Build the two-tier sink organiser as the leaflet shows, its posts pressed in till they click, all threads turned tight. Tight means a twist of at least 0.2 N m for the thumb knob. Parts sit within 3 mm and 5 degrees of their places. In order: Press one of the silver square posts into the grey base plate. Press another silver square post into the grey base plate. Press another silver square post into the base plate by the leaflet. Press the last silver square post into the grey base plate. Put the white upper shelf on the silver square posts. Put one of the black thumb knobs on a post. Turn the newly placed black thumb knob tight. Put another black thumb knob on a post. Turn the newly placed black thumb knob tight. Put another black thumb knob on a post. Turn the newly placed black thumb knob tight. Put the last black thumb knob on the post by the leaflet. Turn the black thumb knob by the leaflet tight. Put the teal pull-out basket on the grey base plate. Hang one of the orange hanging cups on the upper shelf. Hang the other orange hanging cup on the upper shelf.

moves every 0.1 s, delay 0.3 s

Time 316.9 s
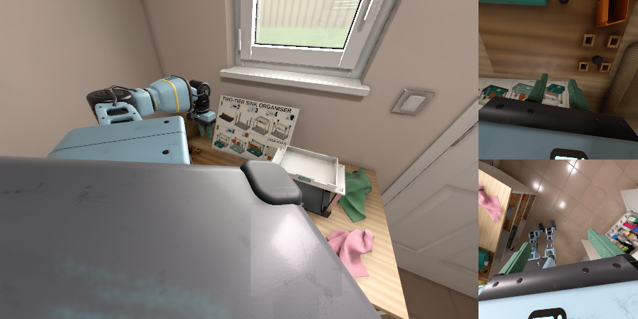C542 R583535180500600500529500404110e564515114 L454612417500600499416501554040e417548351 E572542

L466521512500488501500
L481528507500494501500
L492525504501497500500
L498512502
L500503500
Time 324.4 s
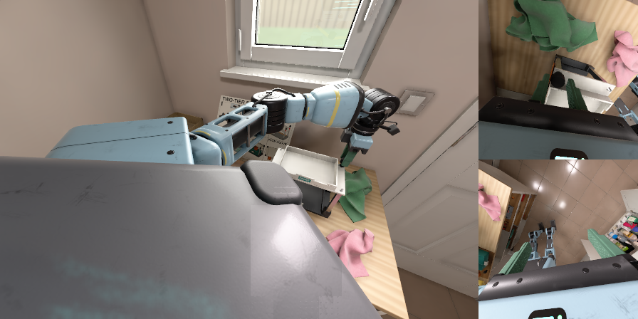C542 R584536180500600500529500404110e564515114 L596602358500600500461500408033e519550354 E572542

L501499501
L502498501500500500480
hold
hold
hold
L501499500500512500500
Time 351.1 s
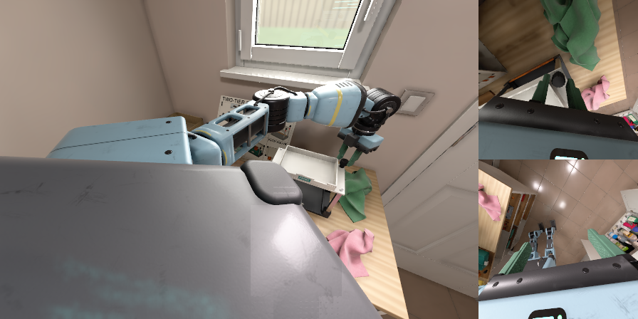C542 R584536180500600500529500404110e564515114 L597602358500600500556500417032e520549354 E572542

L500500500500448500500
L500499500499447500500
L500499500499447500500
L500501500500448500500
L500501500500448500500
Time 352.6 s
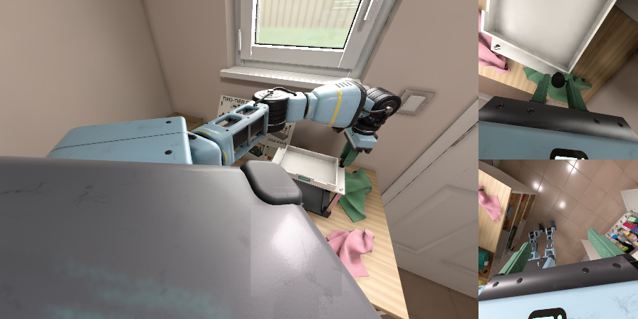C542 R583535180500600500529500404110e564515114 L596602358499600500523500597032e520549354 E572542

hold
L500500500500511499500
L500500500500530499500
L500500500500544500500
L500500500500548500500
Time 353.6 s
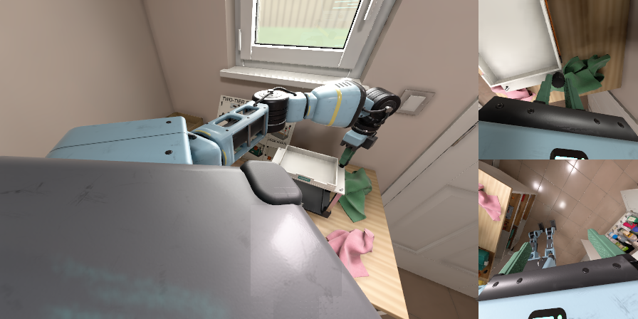C542 R583535180500600500529500404110e564515114 L597602358499600500591501541024e520549354 E572542

L500500499500549499500
L500500499500548499500
L499500500500548500500
L499500500500548500500
L499501500500549500500
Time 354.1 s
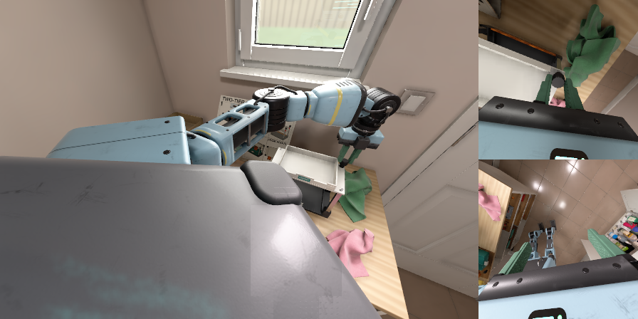C542 R583535180500600500529500404110e564515114 L597602358500600500588500453024e520548354 E572542

L499501500500538500500
L499501500500520500500
hold
hold
L500500500500500500516
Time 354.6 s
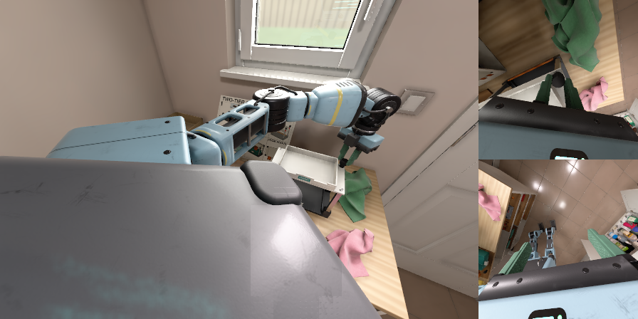C542 R583535180500600500529500404110e564515114 L597602358500600500538500407024e520549354 E572542

hold
hold
L500500500
L498497500
L491482502500496500500
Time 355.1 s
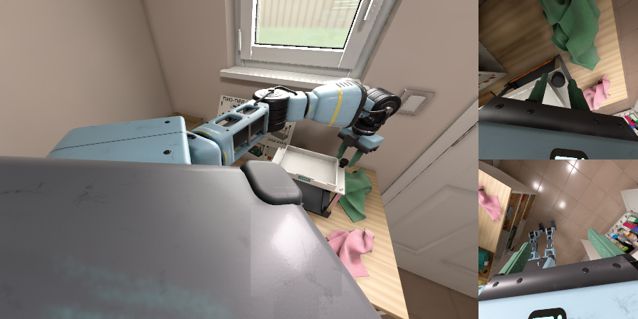C542 R583535180500600500529500404110e564515114 L597602358500600500537500407040e520548354 E572542

L481467503500489500496
L466475505500481500500
L453494506500475500500
L446504508499471500500
L446505508499471500500
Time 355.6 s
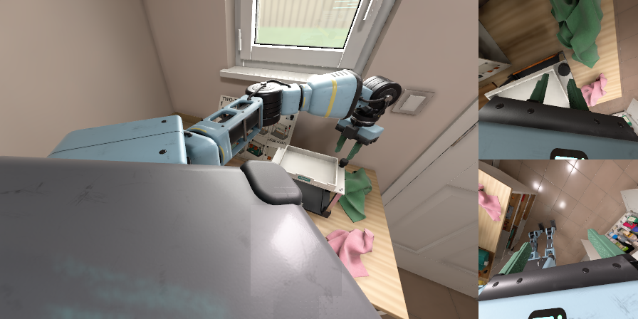C542 R583535180500600500529500404110e564515114 L588592359500600500551500414036e512545359 E572542

L446506508499471501500e446500515
L447507507500471501500
L447507507500470500500
L447506507499470500500
L447506507499471501500
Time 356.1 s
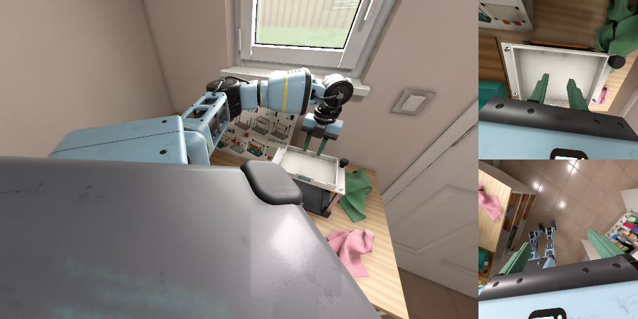C542 R583535180500600500529500404110e564515114 L557595364500600501591500458036e483546369 E572542

L447506507499472501500
L447506508500471500500
L447506508500471500500
L447506508499471501500
L447506507499471501500
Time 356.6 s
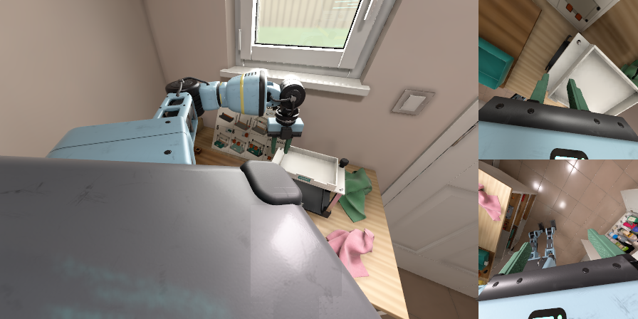C542 R583535180500600500529500404110e564515114 L531598368500600500600500506036e454547368 E572542

L447506507500471500500e449501477
L446506507500471500500e453501474
L447506507500472500500e455499471
L446507507500471501500e459497469
L448505508499471500500e463498468
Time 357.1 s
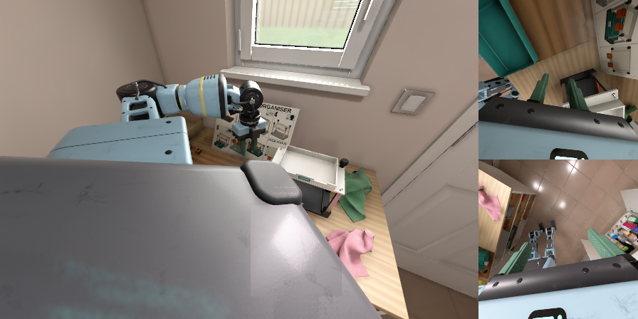C542 R584536180500600500529500404110e564515114 L503601372501600500582499557036e427546358 E572542

L447505508499471500500e466499466
L447505508500471500500e469499465
L447507507500472501500e473499466
L448506507500472501500e476499467
L448507507500471501500e480500469
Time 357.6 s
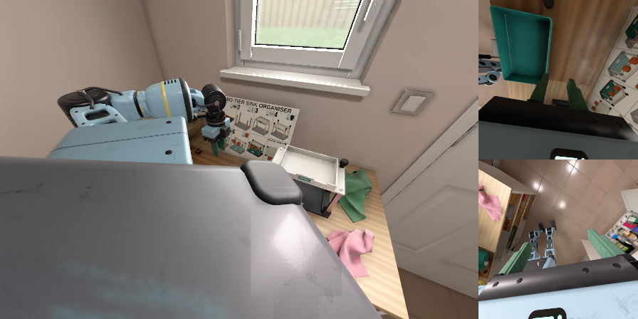C542 R583536180500600500529500404110e564515114 L473604377500600500540500592036e406545340 E572542

L451511507500473500500e484502472
L456516506500476500500e488504477
L467524505500483500500e493506485
L478531503500489500500e496509492
L489535502500494501500e500510500
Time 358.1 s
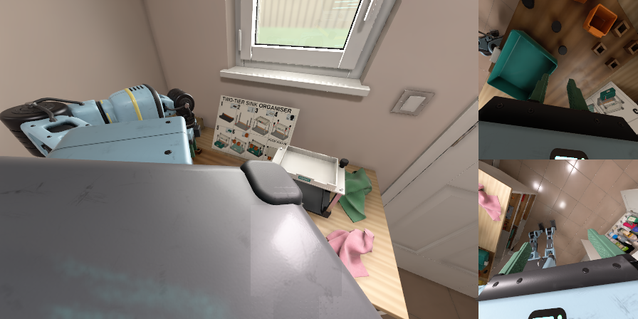C542 R584536180500600500529500404110e564515114 L447610381500600499491501600036e396546324 E572542

L497532501e501504503
L500520500e502499504
hold
hold
L500500500
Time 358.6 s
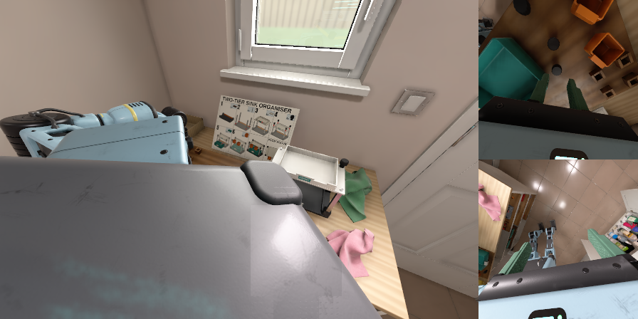C542 R583535180500600500529500404110e564515114 L441625381500600499480501598036e395549323 E572542

L500503500
L501515500e503493507
L502528499e507487514
L502530499e508489515
L501525499e506498511
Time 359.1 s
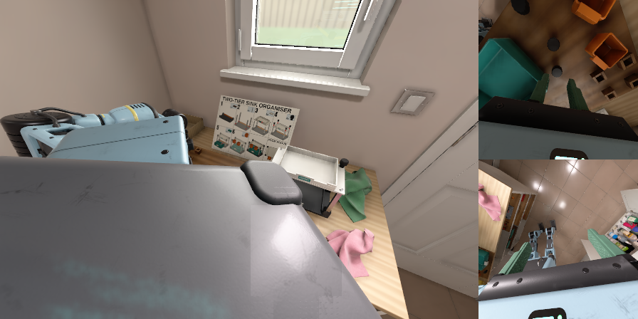C542 R584536180500600500529500404110e564515114 L441628381500600499480500598036e396548325 E572542

L500514500
hold
hold
hold
L500500500500500500464
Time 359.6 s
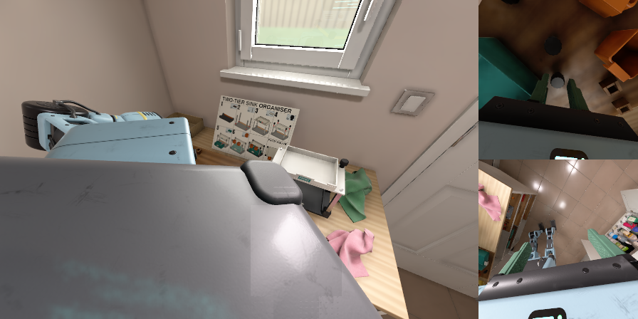C542 R584536180500600500529500404110e564515114 L442639381500600499480501598036e399546330 E572542

hold
hold
hold
L500496500
L502477500500498500500
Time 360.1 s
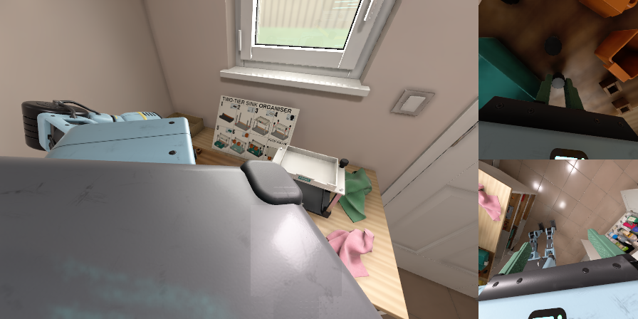C542 R584536180500600500529500404110e564515114 L442639381500600499480500598024e399546330 E572542

L507458498500495500500e495484490
L520456494500485500500e498486495
L534464491500474500500e503490504
L544472489499467500500e509494514
L547477488499464500500e512497519
L550478487500463500500e515500523
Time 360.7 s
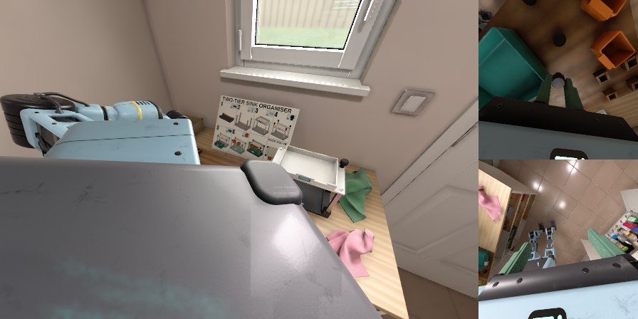C542 R584536180500600500529500404110e564515114 L448623380500600500464500593024e398540328 E572542

L550478487500463500500e518501526
L549479487500462500500e521502528
L549480487499462500500e524503530
L550479487499462499500e529504531
L549479488500462500500e532505531
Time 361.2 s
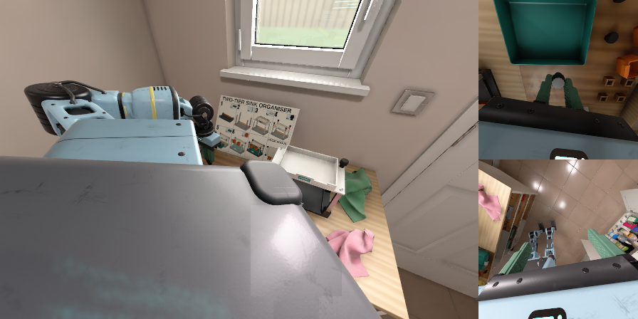C542 R583535180500600500529500404110e564515114 L473610373499600500414499551024e407539341 E572542

L549479487500462500500e537506531
L550478487500462500500e542506531
L549479488500462500500e544507529
L548480488499462500500
L549479487499462500500
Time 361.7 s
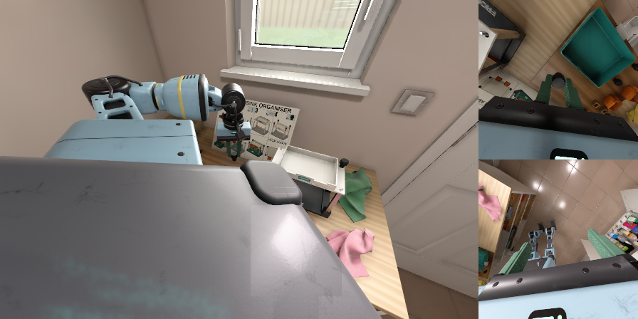C542 R583535180500600500529500404110e564515114 L500598365500600500402500483024e426542357 E572542

L547483487500464500500
L537500490500472499500
L524516494500481499500
L511516497500490500500
hold
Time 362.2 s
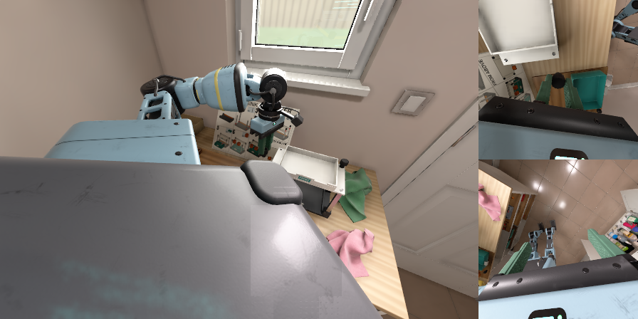C542 R584536180500600500529500404110e564515114 L526589358500600500434500425024e451546368 E572542

hold
hold
L500507500
L501514499
L500516499
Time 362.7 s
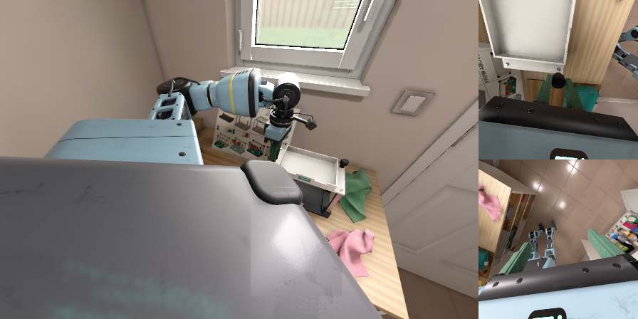C542 R584536180500600500529500404110e564515114 L530594357500600500444500417024e454547369 E572542

L500513499
L500512500
L500510500
hold
L500503501
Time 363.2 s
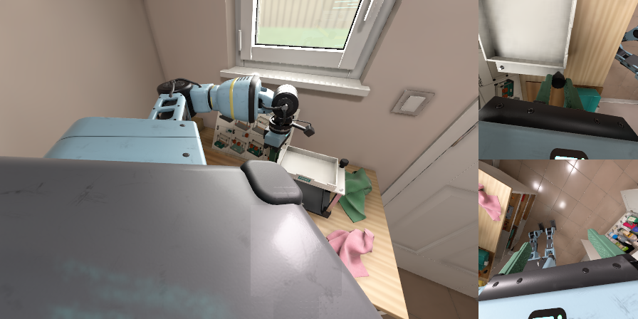C542 R584536180500600500529500404110e564515114 L530600357500600500444499417024e454547369 E572542

hold
hold
L500503502500500500510
L500503502500500500509
hold
hold
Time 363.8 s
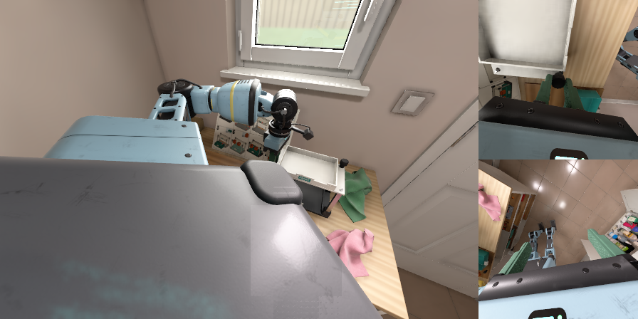C542 R584536180500600500529500404110e564515114 L530602357500600499444499417031e454547369 E572542

L500498500
L500497501
L500497501500500500481
hold
hold
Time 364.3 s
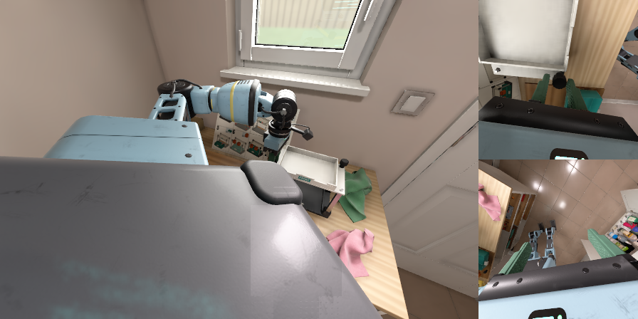C542 R584536180500600500529500404110e564515114 L530602357500600499444499417033e454547369 E572542

hold
L501499501501512499500
L501499500501534499500
L501499500500549499500
L501499500500554500500
L501499500500555499500
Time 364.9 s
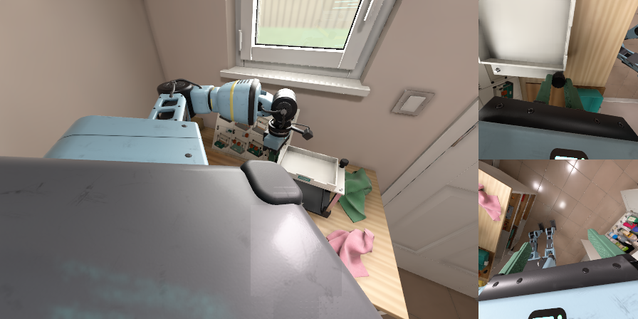C542 R584536180500600500529500404110e564515114 L530602357500600500433500426024e454547369 E572542

L501499500500555499500
L501499499500554499500
L500499499500554499500
L500499499500555499500
L500499500500555499500
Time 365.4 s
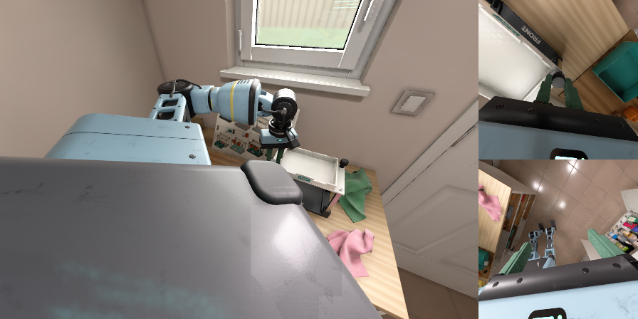C542 R584536180500600500529500404110e564515114 L530602357499600500401499517024e454548369 E572542

L500499500500554499500
L500499500500554499500
L499499500500555500500
L499499500500554500500
L499499500500554500500
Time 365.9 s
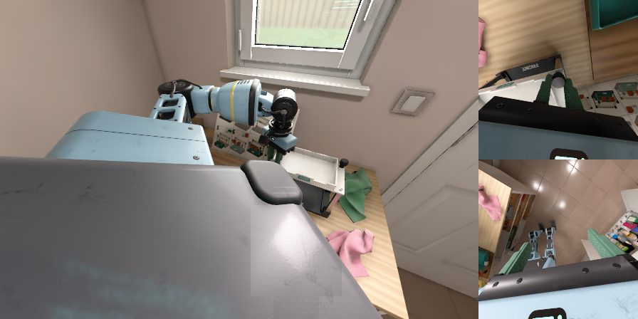C542 R584536180500600500529500404110e564515114 L530602357500600500463500593024e454548369 E572542

L499499501500555500500
L499499501500555500500
L499499501500555500500
L500499500500555500500
L500499500500555500500
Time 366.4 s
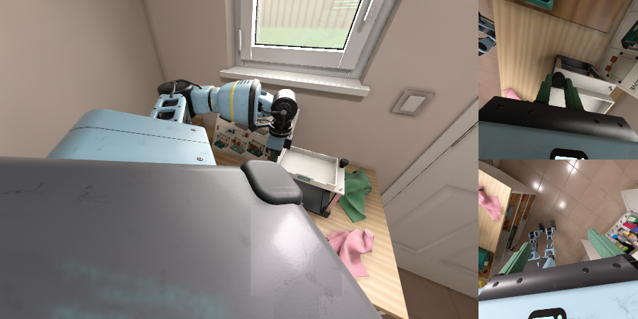C542 R584536180500600500529500404110e564515114 L530602357500600500559500580024e454548369 E572542

L500499501500554500500
L500499501500554500500
L500499500500555499500
L501499500500554499500
L501499500500555500500
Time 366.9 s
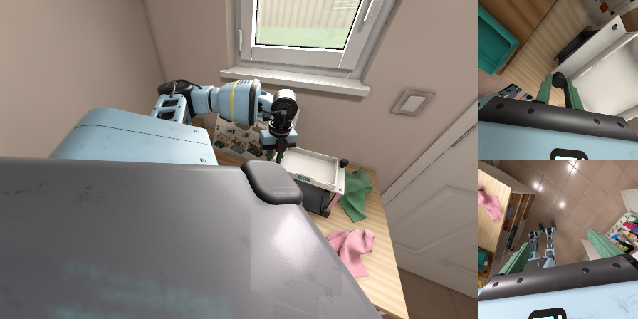C542 R584536180500600500529500404110e564515114 L530602357499600500600501491024e454548369 E572542

L501499500500555499500
L501500499500554499500
L502499499500555499500
L502499499500542499500
L502499500500520499500
